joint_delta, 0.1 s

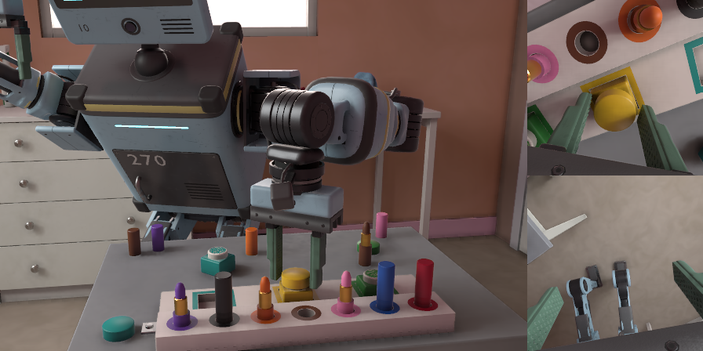R joints 163 34 -78 96 -57 115 -108, 455 -166 302, 0 0 -100, 0 -100 0, 110. L joints 132 54 -83 83 -90 98 -166, 606 385 49, 0 0 -100, -26 -97 0, 47. Torso joints 187. Base. Camera 1234 485 346, -94 -22 -25, -22 98 -1

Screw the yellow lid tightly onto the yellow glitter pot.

L512501482500508493660505 B500500500
